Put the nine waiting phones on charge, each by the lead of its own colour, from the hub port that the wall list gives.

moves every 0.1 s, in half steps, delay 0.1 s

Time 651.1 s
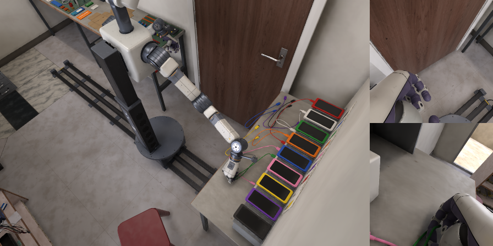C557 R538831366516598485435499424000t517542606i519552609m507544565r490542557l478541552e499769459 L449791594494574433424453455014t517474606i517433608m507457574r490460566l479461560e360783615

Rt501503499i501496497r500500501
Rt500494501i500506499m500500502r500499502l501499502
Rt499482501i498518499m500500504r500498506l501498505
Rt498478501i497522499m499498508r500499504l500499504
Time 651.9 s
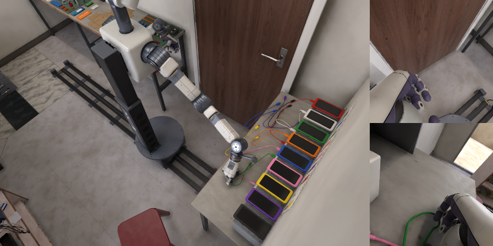C557 R538831366516598485435499424026t516518607i516575607m506543573r490541563l478540557e499769459 L449791594494574433424453455014t517474606i517433608m507457574r490460566l479461560e360783615

Rr500500502
Ri499503501
Ri499502501
Ri499501502r500500501
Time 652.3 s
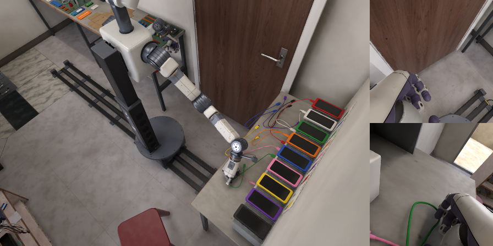C557 R538831366516598485435499424028t516518607i516579606m506543574r490541565l479538559e499769459 L449791594494574433424453455014t517474606i517433608m507457574r490460566l479461560e360783615

hold
Ri499501502
hold
Ri500501501
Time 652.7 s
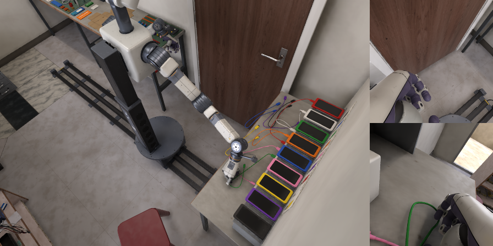C557 R538831366516598485435499424027t516519607i516577608m506543574r490540566l479538559e499769459 L449791594494574433424453455014t517474606i517433608m507457574r490460566l479461560e360783615

Ri500501500
Ri500501500
R498494499i500501500
R498482499i500501500
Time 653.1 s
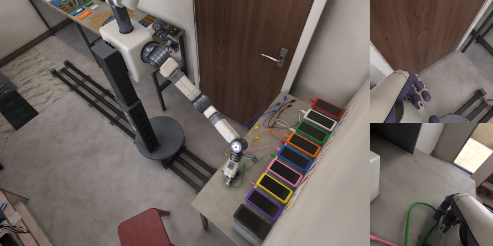C557 R538831366515598485435499424026t516519607i516576608m506543574r490540566l479538559e499769459 L449791594494574433424453455014t517474606i517433608m507457574r490460566l479461560e360783615

R500466500
R500446500i499501500
R502436501
R499432502
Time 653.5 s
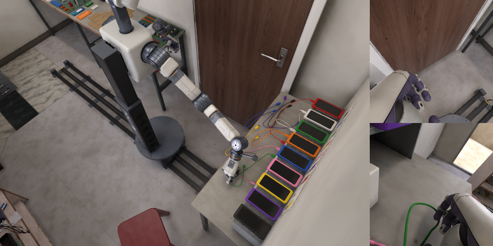C557 R538824366516598485435499424026t516519607i516576608m506543574r490540566l479538559e500769461 L449791594494574433424453455014t517474606i517433608m507457574r490460566l479461560e360783615

R499446502i499500500
R500472500i500499500
hold
hold
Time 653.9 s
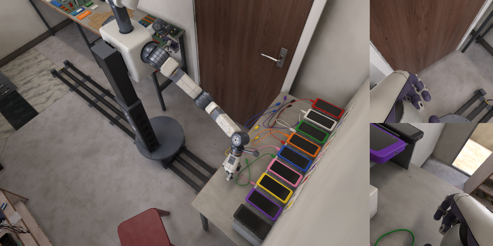C557 R538813366516598485435499424026t516519607i516576608m506543574r490540566l479538559e502768464 L449791594494574433424453455014t517474606i517433608m507457574r490460566l479461560e360783615

hold
hold
hold
R502498501502500501500
R504494505503496502500
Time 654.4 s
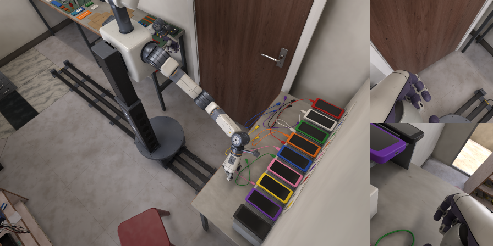C557 R538813366516598485435499424026t516519606i516576608m506543574r490540566l479538559e502768464 L449791594494574433424453455014t517474606i517433608m507457574r490460566l479461560e360783615

R508488509505492503500e511492509
R511484513506490501500e516490512
R514476515508488502500e521486512
R514472520511484504500e521484512
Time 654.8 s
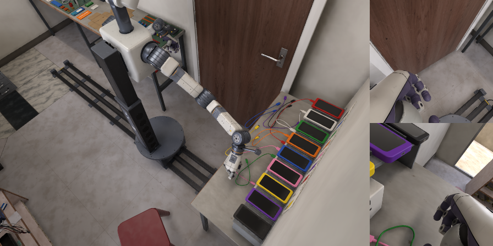C557 R540811369515598490439501420026t516519606i516576608m506543574r490540566l479538559e504767465 L449791594494574433424453455014t517474606i517433608m507457574r490460566l479461560e360783615

R515468522513480505500e524480514
R516464525513478505500e527476518
R514460529515476506500e528474519
R513456530517472507500e531470518
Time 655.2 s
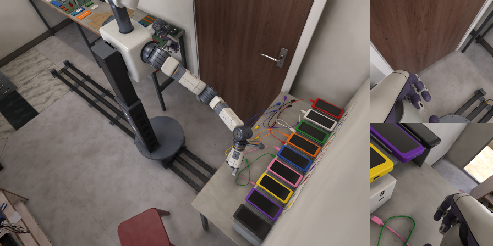C557 R543804374512599501451507413026t516519606i516576608m506543574r490540566l479538559e509763468 L449791594494574433424453455014t517474606i517433608m507457574r490460566l479461560e360783615

R510452531518468505500e533464519
R504448533520466505500e533460519
R497446533520464505500e533456519
R493448535521462503500e533454519
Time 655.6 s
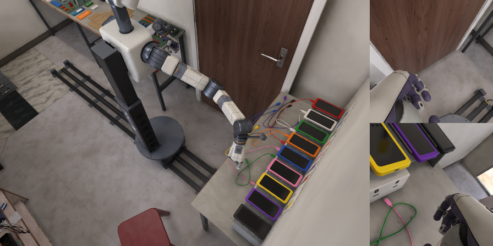C557 R544792382505598518475519405026t516519606i516576608m506543574r490540566l479538559e517754473 L449791594494574433424453455014t517474606i517433608m507457574r490460566l479461560e360783615

R488448537521460500500e533448519
R482450536521458500500e530446515
R475450536520454498500e529442514
R469454538518454497500e526440510
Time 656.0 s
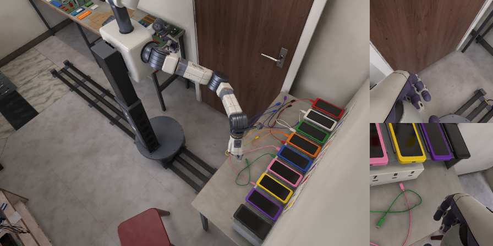C557 R540781390497595532504532405026t516519606i516576608m506543574r490540566l479538559e524742477 L449791594494574433424453455014t517474606i517433608m507457574r490460566l479461560e360783615

R466456538519452495500e524436507
R464462539518452492500e521434503
R459468539516450488500e518436501
R457474540514450487500e514436499
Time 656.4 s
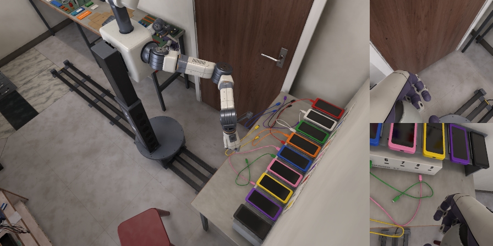C557 R532773399490590542537542417026t516519606i516576608m506543574r490540566l479538559e528729478 L449791594494574433424453455014t517474606i517433608m507457574r490460566l479461560e360783615

R457476540512452484500e510438494
R457482542510454483500e507442495
R457486542509454480500e505440491
R460490542507456479500e503440488
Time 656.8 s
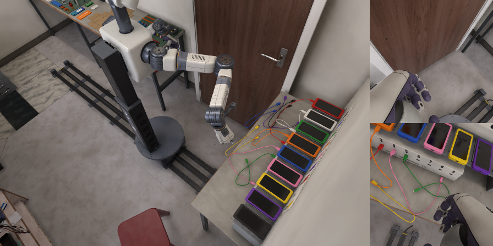C557 R524769407487589544564541435026t516519606i516576608m506543574r490540566l479538559e530720478 L449791594494574433424453455014t517474606i517433608m507457574r490460566l479461560e360783615

R463492541504458477500e500448484
R466496543501460478500e496450486
R469498542501464478500e496456486
R473498540501468478500e494456483
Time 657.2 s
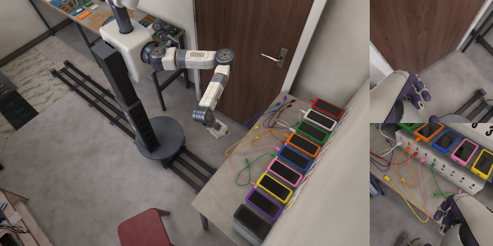C557 R516768415489590543586530458026t516519606i516576608m506543574r490540566l479538559e530708476 L449791594494574433424453455014t517474606i517433608m507457574r490460566l479461560e360783615

R476500537500472477500e495462485
R480502535497474477500e493468484
R484500532496476479500e494470487
R486500529497480482500e491472483
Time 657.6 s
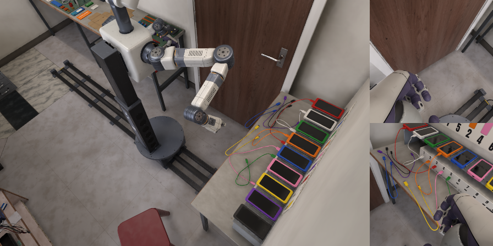C557 R512768423496592540596515476026t516519606i516576608m506543574r490540566l479538559e529700473 L449791594494574433424453455014t517474606i517433608m507457574r490460566l479461560e360783615

R488500525497484485500e492476486
R492500523499486486500e496486491
R495500518499490490500e495486493
R495502513498492492500
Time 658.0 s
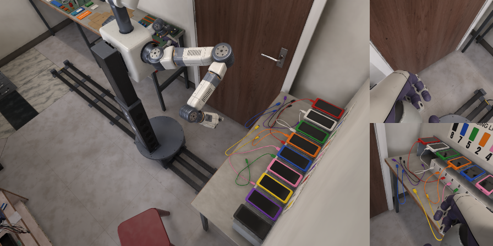C557 R510768428502593538599503487026t516519606i516576608m506543574r490540566l479538559e527695470 L449791594494574433424453455014t517474606i517433608m507457574r490460566l479461560e360783615

R497500510
R498500503499498497500
hold
hold
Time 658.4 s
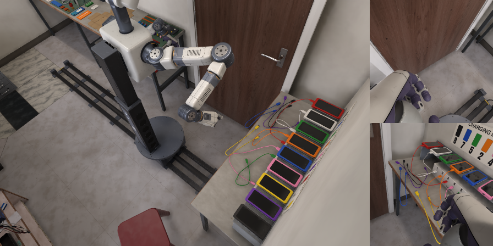C557 R509768430504593537600500490026t516519606i516576608m506543574r490540566l479538559e527694469 L449791594494574433424453455014t517474606i517433608m507457574r490460566l479461560e360783615

hold
B501497500
B502487500
R503500499 B502473500
B503459500
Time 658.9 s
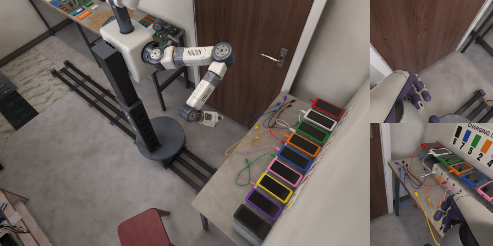C557 R511767428504593537600500490026t516519606i516576608m506543574r490540566l479538559e528694468 L451791593494574433424454455014t517474606i517433608m507457574r490460566l479461560e361783614

B505448499
B506440499
B506437499
B506438500
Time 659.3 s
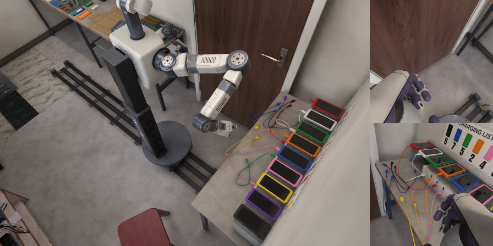C557 R529768412504593537599500490026t516519606i516576608m506543574r490540566l479538559e544694455 L469791577494574433424453455014t517474606i517433608m507457574r490460566l479461560e377783600

B505442500
B505450500
B504460499
B502473499
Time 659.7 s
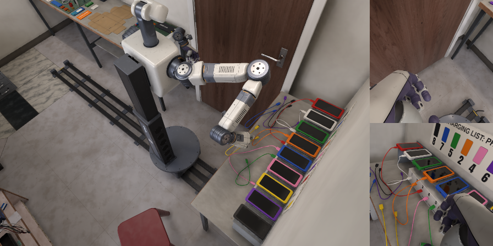C557 R547768397504593537599500490026t516519606i516576608m506543574r490540566l479538559e562694438 L487791561494574433424453455014t517474606i517433608m507457574r490460566l479461560e396783584

B501488500
hold
hold
hold
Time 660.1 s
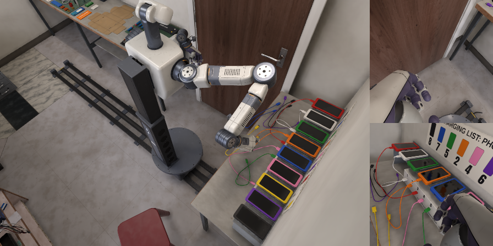C557 R550768394504593537599500490026t516519606i516576608m506543574r490540566l479538559e568694433 L490791558494574433424453455014t517474606i517433608m507457574r490460566l479461560e401783580

hold
hold
hold
hold
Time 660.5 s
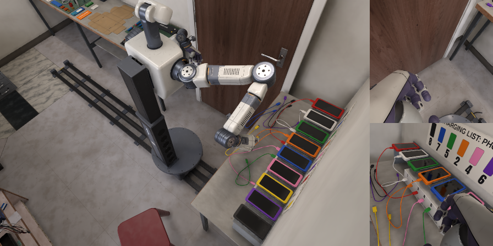C557 R550768394504593537599500490026t516519606i516576608m506543574r490540566l479538559e567694434 L490791559494574433424453455014t517474606i517433608m507457574r490460566l479461560e401783580

hold
hold
hold
R505540496t501505500i501495500e489486475
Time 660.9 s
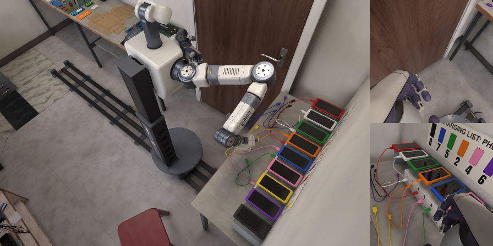C557 R550768394504593537599500490026t516519606i516576608m506543574r490540566l479538559e568694434 L490791559494574433424453455014t517474606i517433608m507457574r490460566l479461560e401783580

R508580493e485494457
R512604491t500504500i500495500e484510447
R513606489i501495500
R513608489
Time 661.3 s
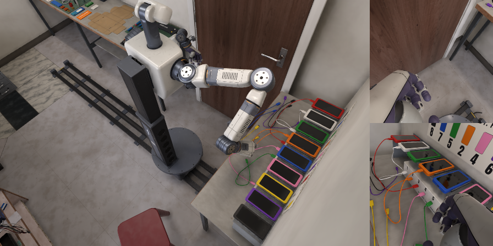C557 R552784392504593538599500490019t517523607i517570608m506543574r490540566l479538559e565694426 L490791559494574433424453455014t517474606i517433608m507457574r490460566l479461560e401783580

R512608491t500502500i500497500
R512608491t501503500
R510606490t501501500
R510592490t500501499i500497499m500500499r500500499l500501499
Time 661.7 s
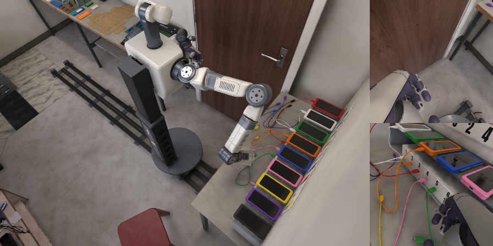C557 R555807391504593538599500490014t517526607i517567608m506543574r490540566l479538559e560701413 L490791559494574433424453455014t517474606i517433608m507457574r490460566l479461560e401783580

R509576492t500501500i500499500m500500501r500499500l500501500
R506544497t500502499i500498499m500500499r500500499
Rt500501500i500501500m500500501r500500501
hold
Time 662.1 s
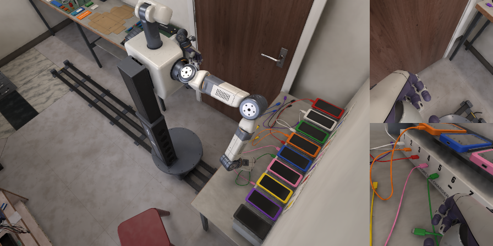C557 R556820389504593538599500490012t517527606i517565607m506543574r490540566l479539559e553708403 L490791559494574433424453455014t517474606i517433608m507457574r490460566l479461560e401783580

hold
hold
hold
R512526507500490500500
R522550515500480500500
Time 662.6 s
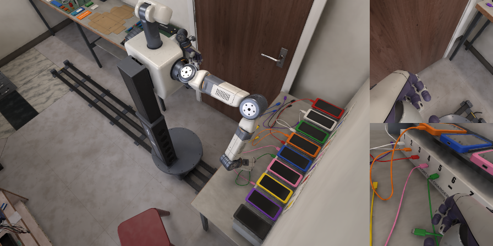C557 R556820389504593537599500490012t517527606i517566607m506543574r490540566l479539559e554708403 L490791559494574433424453455014t517474606i517433608m507457574r490460566l479461560e401783580

R523558513500482500500
R513548505500490500500
R505536503500496500500
R501524503
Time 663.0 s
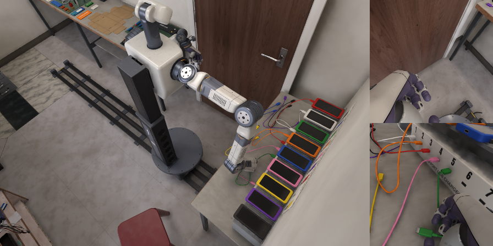C557 R560831392500593538600500501013t517527606i517566607m506543575r490540566l479539559e548712396 L490791559494574433424453455014t517474606i517433608m507457574r490460566l479461560e401783580

R499512502
hold
Rt500500501
hold
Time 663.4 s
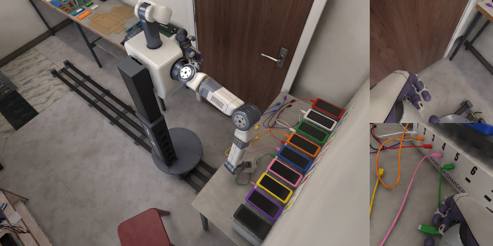C557 R560833392500593537600500501012t517528606i518567607m506543575r490540566l479539559e546714394 L490791559494574433424453455014t517474606i517433608m507457574r490460566l479461560e401783580

Rt500504501i500495501
hold
hold
Rt500503500i501495500
Ri501495500
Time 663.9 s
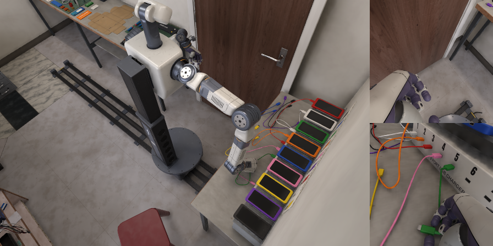C557 R560833392500593537600500501007t518531606i518563608m506543574r490540566l479539559e546714394 L490791559494574433424453455014t517474606i517433608m507457574r490460566l479461560e401783580

Ri501495500
Rt499503500i500495500
Ri500495500
R500504500t499500500i500499500
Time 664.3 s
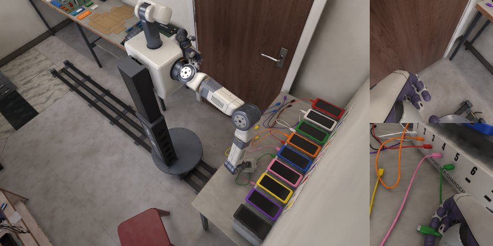C557 R560833392500593537600500501002t518533606i519558608m506543574r490540566l479539559e546714394 L490791559494574433424453455014t517474606i517433608m507457574r490460566l479461560e401783580

Rt500503499i501496498m500500499r500500499l500500499
Rt500506497i501494496m500500497r500500497l500500497
Rt500508497i501492496
Rm500500497r500500497
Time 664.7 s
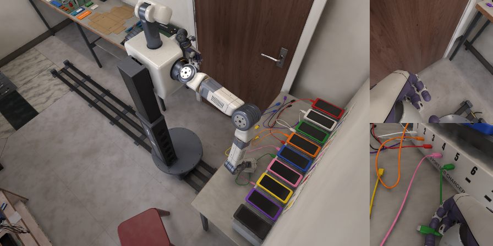C557 R560833392500593537600500501001t518534606i519557607m506543572r490540564l479540557e546714394 L490791559494574433424453455014t517474606i517433608m507457574r490460566l479461560e401783580

R500498500m500500497r500500497l501501498
R500492500m500500497r500500497l501501498
R500484500i501493497m500500497r500500497l501501498
R500476500t500504498i501495498m500500497r500500497l500500498
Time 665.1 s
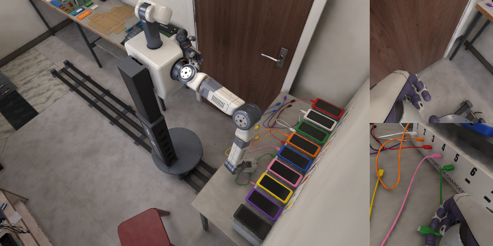C557 R560832392500593537600500501001t518534606i518557608m506543569r490540561l479540555e546714395 L490791559494574433424453455014t517474606i517433608m507457574r490460566l479461560e401783580

R500466500t500503499m500500497l500500498
R500462500r500501498
R500474500m500501498l500501499
R500490500r499502499
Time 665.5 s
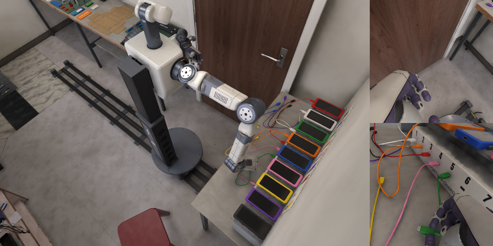C557 R560826392500593537600500501001t517534606i519557608m506543566r490541558l479541553e551710399 L490791559494574433424453455014t517474606i517433608m507457574r490460566l479461560e401783580

hold
hold
hold
R498500499
R497500498 B500500502
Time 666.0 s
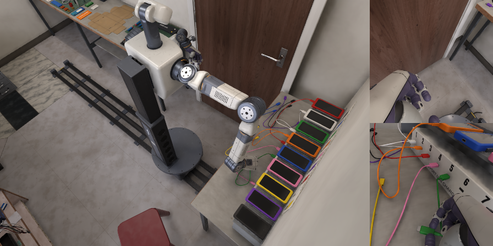C557 R560825392500593537600500501002t517534606i519556608m506544565r490542558l478541552e552709400 L490791559494574433424453455014t517474606i517433608m507457574r490460566l479461560e401783580

R494500494 B500500504
R493500492500502500500 B500500505
R490500490 B500499506
R489500487500504500500 B500499507
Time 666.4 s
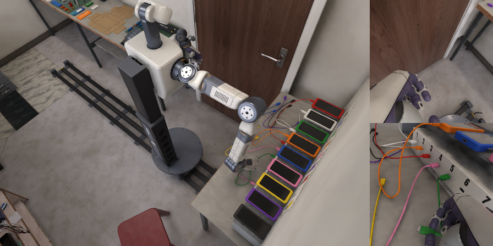C557 R560825392499593537600500502002t517534606i519556608m506544565r490542558l478541552e552710401 L490791559494574433424453455014t517474606i517433608m507457574r490460566l479461560e400783579

R486500485500504500500 B500499509
R485500482500504500500 B500500510
R483500481500504500500 B500499512
R480500479500506500500 B500499513
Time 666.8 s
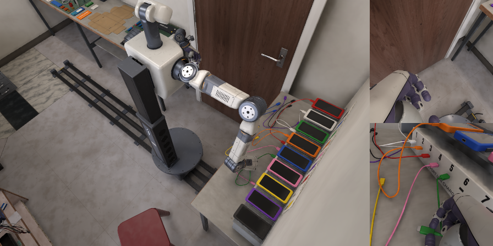C557 R560825392499593537600500502002t517534606i519556608m506544565r490542558l478541552e553711402 L488791560496574433425453453014t517474606i517433608m507457574r490460566l479461560e398783578

R478500478500506500500 B500499514
R477500475500506500500 B500499515
R476500473500508500500 B500499516
R475500472500508500500 B500499517
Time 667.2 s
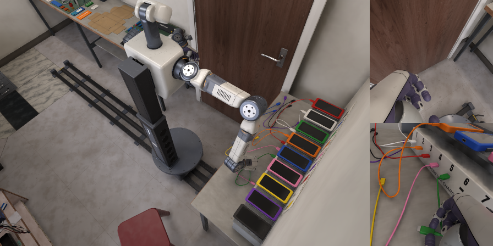C557 R560825392499593538600500502002t517534606i519556608m506544565r490542558l478541552e555712404 L485791562499574433427453450014t517474606i517433608m507457574r490460566l479461560e394783576

R473500471500508500500 B500499518
R470500469500508500500 B500498520
R471502467500508500500 B500498520
R469502466500508500500 B500498521
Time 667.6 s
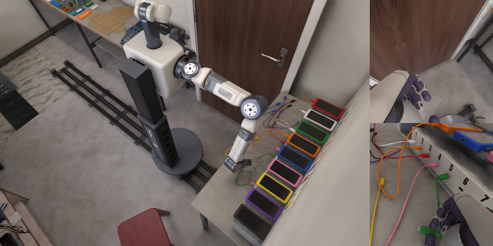C557 R560825392500593537600500501002t517534606i519556608m506544565r490542558l478541552e556714407 L481791564502574433430453446014t517474606i517433608m507457574r490460566l479461560e390783574

R468500463500508500500 B500498522
R465500464500510500500 B500498523
R465500464500510500500 B500499523
R465500461500510500500 B500499524
